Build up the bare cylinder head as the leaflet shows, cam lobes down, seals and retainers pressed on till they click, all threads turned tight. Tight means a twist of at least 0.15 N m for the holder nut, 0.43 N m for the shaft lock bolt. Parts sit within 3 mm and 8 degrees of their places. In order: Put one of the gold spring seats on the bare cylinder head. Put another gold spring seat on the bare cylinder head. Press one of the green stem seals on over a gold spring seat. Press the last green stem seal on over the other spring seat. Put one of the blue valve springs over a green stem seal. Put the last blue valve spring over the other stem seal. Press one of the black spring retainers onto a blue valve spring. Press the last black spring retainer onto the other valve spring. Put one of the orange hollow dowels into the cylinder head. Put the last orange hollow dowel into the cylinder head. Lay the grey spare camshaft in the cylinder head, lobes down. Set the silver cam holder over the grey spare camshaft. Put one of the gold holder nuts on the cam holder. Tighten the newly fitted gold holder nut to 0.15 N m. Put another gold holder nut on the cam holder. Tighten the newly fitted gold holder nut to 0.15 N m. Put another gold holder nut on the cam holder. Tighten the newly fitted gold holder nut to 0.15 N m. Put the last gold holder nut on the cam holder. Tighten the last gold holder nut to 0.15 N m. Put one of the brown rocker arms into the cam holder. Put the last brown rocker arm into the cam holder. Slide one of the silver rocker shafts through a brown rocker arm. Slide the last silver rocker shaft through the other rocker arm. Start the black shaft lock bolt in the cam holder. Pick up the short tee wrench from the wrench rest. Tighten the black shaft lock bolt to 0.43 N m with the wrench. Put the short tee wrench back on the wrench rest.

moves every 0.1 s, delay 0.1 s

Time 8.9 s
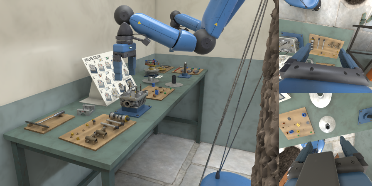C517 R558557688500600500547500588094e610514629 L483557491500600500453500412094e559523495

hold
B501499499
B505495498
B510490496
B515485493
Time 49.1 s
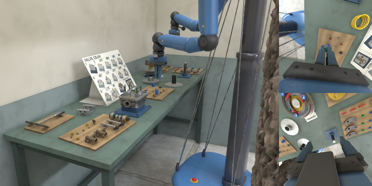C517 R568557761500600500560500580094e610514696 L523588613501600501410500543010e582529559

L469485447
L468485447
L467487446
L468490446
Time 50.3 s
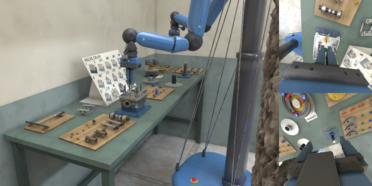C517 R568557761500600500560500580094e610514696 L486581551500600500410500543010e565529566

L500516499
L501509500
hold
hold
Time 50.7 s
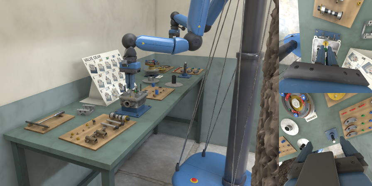C517 R568557761500600500560500580094e610514696 L485586551500600500410500543010e564529566

hold
hold
L500500500
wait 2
L500503499
L499506499
L499507499
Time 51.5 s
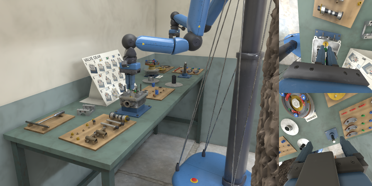C517 R568557761500600500560500580094e610514696 L485587550500600500410500543010e564529566

L500507499
L501507500
L500508500
L500512500
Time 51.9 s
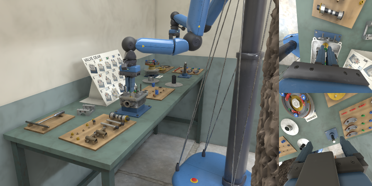C517 R568557762500600500560500580094e610514696 L485590550500600500410500543010e564529565

L500514500
L500512500
L500509500
L500508500
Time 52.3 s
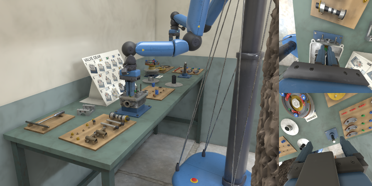C517 R568557761500600500560500580094e610514696 L485596550500600500410500543010e563529565

L500508500
L500511500
L501514499
L501515499
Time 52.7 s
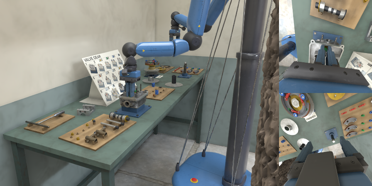C517 R569557762500600500560500580094e610514696 L485596550499600500410499543011e562529565

hold
hold
hold
hold
L500509500
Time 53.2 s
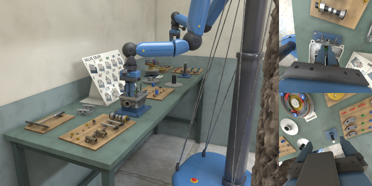C517 R569558762500600500560500580094e610514696 L485596550499600500410499543011e562529565

L500503500
L500500500
L500498500
hold
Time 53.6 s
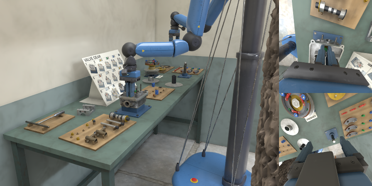C517 R568557761500600500560500580094e610515696 L485596550500600500410500543011e563529565

hold
hold
hold
L500498500500500500519
hold
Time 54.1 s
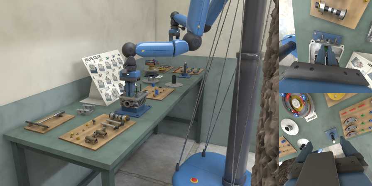C517 R568557761500600500560500580094e610514696 L485596550500600500410500543011e563529565

hold
hold
hold
hold
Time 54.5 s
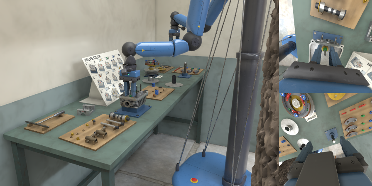C517 R568557761500600500560500580094e610514696 L485596550500600500410500543030e563529565

L501498500
L501486500
L501473500
L501468500
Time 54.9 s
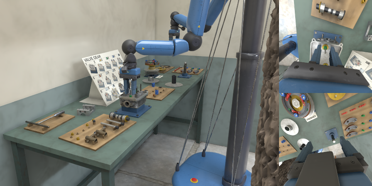C517 R568557761500600500560500580094e610514696 L485591550500600500410500543030e563529565

L502469503
L506479511
L511490522
L517497536
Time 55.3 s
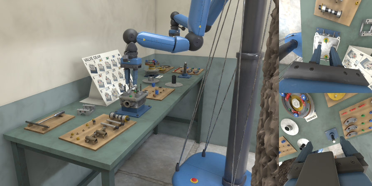C517 R568557761500600500560500580094e610514696 L487580554500600500410500543030e565529566

L524500548
L527502554
L528504556
L528511555
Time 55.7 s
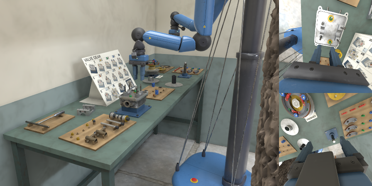C517 R568557762500600500560500580094e610514696 L498580575500600499410500543030e576529567

L527518554
L526524553
L525528552
L525530551
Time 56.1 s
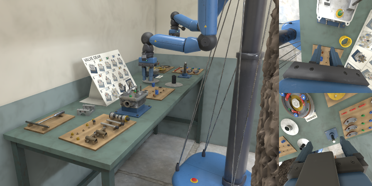C517 R568557761500600500560500580094e610514696 L510589599500600499410500543030e581529564

L525530551
L524529549
L521527544
L514524531
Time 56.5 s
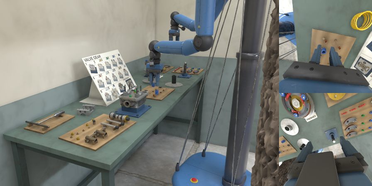C517 R568557761500600500560500580094e610514696 L521602620500600499410500543030e577529564

L508520517
L503513507
L501505503
hold
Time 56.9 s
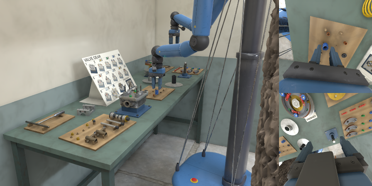C517 R568557762500600500560500580094e610514696 L524609627500600500410500543030e573529567

hold
hold
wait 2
L500506500
L500511500
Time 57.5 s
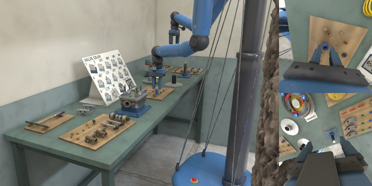C517 R568557762500600500560500580094e610514696 L524609627500600500410500543030e573529567

L500510500
L500506500
L500503500
hold
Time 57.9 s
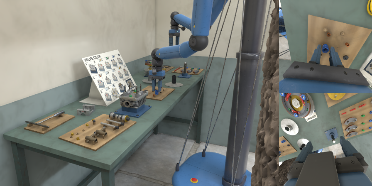C517 R568557761500600500560500580094e610514696 L524613627500600500410500543030e572529568

hold
L500500500500500500470
hold
hold
hold
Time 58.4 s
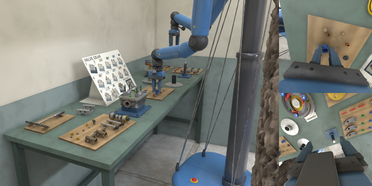C517 R568557761500600500560500580094e610514696 L524614627500600500410500543021e572529569

hold
hold
L500497500
L500486500
L500475499
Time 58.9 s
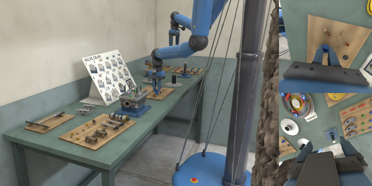C517 R568557762500600500560500580094e610514696 L524612627500600500410500543020e572529568

L498470495
L494469489
L487472478
L481475468
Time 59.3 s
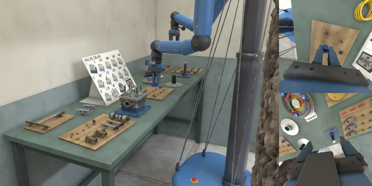C517 R568557762500600500560500580094e610514696 L522599624500600500410500543020e575529565

L476475460
L473474455
L472472453
L471472453
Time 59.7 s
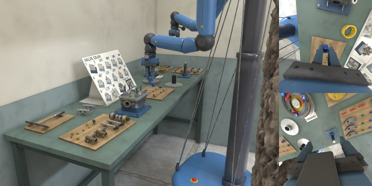C517 R568557761500600500560500580094e610514696 L511588606500600501410500543020e579529563

L471474452
L471477452
L472484455
L475491459
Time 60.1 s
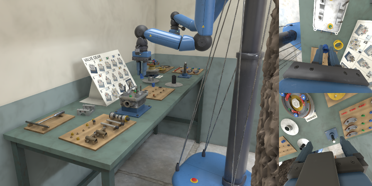C517 R568557762500600500560500580094e610514696 L498577585500600501410500543020e576529566

L482501469
L488509481
L494515491
L498517497
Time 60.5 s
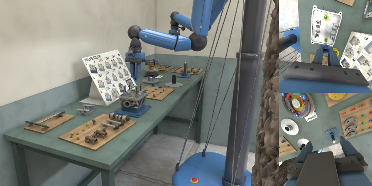C517 R568557761500600500560500580094e610514696 L491578574500600500410500543020e570529567

L500512500
hold
L500501500
hold
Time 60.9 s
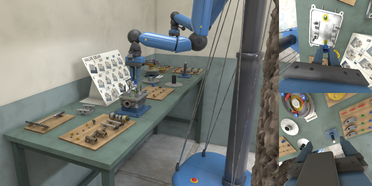C517 R568557762500600500560500580094e610514696 L491582574500600500410500543020e571529567

hold
hold
hold
L500506500
L500513500
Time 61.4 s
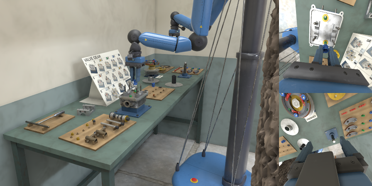C517 R568557761500600500560500580094e610514696 L491583574500600500410500543020e571529567

L500516500
L500516500
L500512500
L501508500
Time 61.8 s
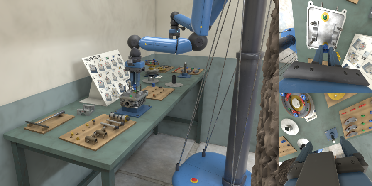C517 R568557761500600500560500580094e610514696 L491590574500600500410500543020e571529567

L500507500
L500507500
L500504500
hold
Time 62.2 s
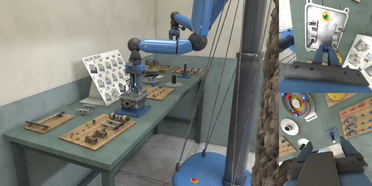C517 R568557761500600500560500580094e610514696 L491593574500600500410500543020e570529567

hold
L500500500500500500510
hold
hold
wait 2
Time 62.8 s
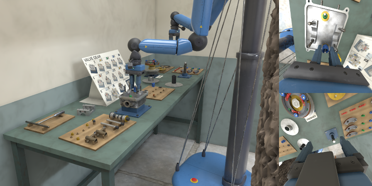C517 R568557761500600500560500580094e610514696 L491593574500600500410500543030e571529567

hold
L500493499
L500481499
L501473501
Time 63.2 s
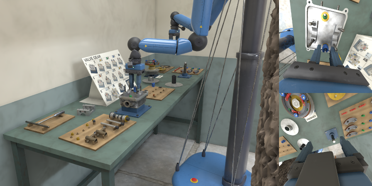C517 R568557761500600500560500580094e610514696 L491591573500600500410500543030e571529567

L502472503
L502479506
L503489511
L505496519
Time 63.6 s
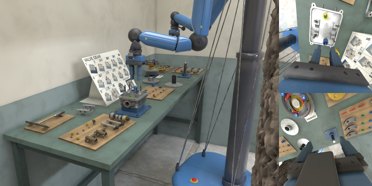C517 R568557761500600500560500580094e610514696 L492581576500600500410500543030e571529567

L508500528
L511504538
L515509548
L517512554
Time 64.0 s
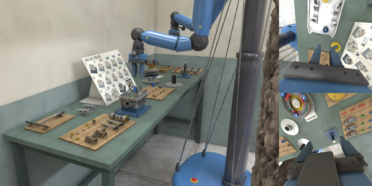C517 R568557761500600500560500580094e610514696 L496581590500600499410500543030e572529567

L517513556
L516514556
L516514556
L516514556
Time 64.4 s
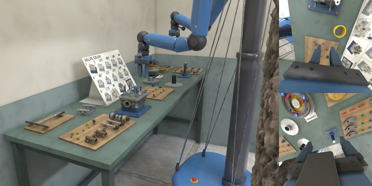C517 R568557761500600500560500580094e610514696 L504587615500600499410500543030e570529569

L516514557
L516514557
L516515556
L516517555
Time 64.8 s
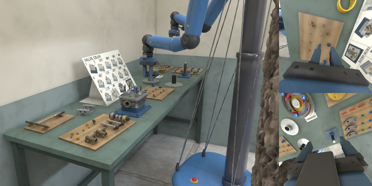C517 R568557761500600500560500580094e610514696 L511594639500600499410500543030e564528578

L515518555
L514519553
L514519549
L511518538
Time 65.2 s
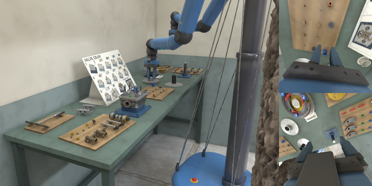C517 R568557761500600500560500580094e610514696 L518602663500600499410500543030e557524594

L506517522
L502513510
L500506504
hold
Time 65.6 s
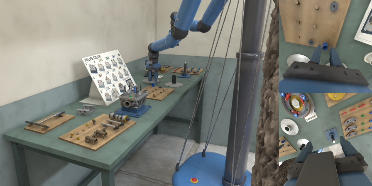C517 R568557762500600500560500580094e610514696 L521609672500600499410500543030e554518606

L500500500
hold
hold
hold
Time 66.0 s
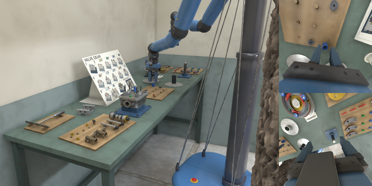C517 R568557761500600500560500580094e610514696 L521609672500600500410500543030e553518607

hold
hold
L501506499
L501511499
L500510500
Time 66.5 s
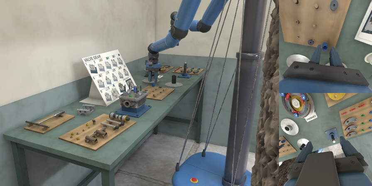C517 R568557761500600500560500580094e610514696 L521610672500600500410500543030e553518607

L500506500
L500502500
hold
hold
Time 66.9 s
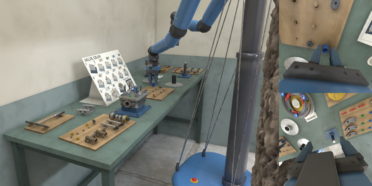C517 R568557762500600500560500580094e610514696 L521613672500600500410500543030e552517609

L500500500500500500469
hold
hold
hold
L500498499
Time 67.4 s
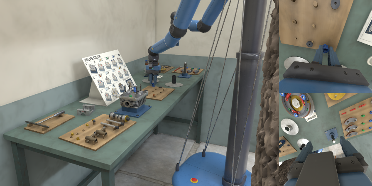C517 R568557762500600500560500580094e610514696 L521614672500600500410500543021e552517609

L500486499
L500474499
L499469494
L497470486
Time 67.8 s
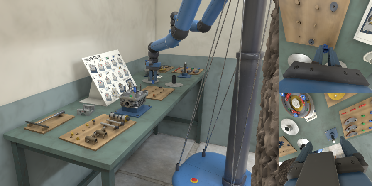C517 R568557762500600500560500580094e610514696 L521606671500600500410500543020e554519605

L493474473
L489478460
L486480449
L484480443
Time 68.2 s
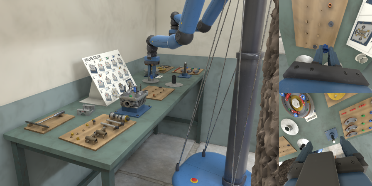C517 R568557762500600500560500580094e610514696 L517595658500600500410500543020e558525592

L483481441
L483483440
L483485439
L483485440
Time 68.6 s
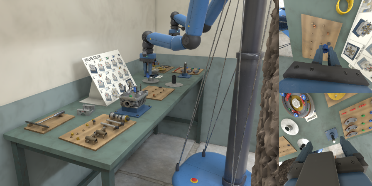C517 R568557761500600500560500580094e610514696 L509587632500600501410500543020e564529576

L483485440
L483486439
L483486439
L483486439
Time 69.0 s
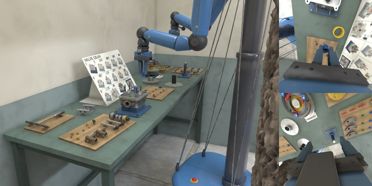C517 R568557762500600500560500580094e610514696 L501580606500600501410500543020e571529568

L483488439
L483491438
L483495437
L483499438
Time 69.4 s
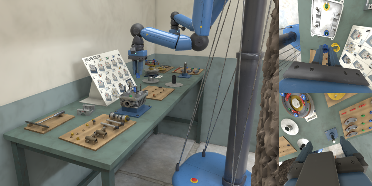C517 R568557761500600500560500580094e610514696 L494575579500600501410500543020e572529567

L483500442
L485500448
L489504461
L493509475
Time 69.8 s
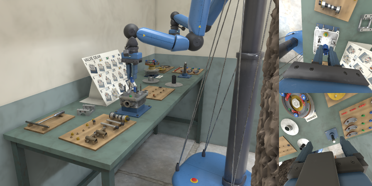C517 R568557761500600500560500580094e610514696 L487575555500600500410500543020e566529566

L496515487
L499518496
L500512500
L500504500
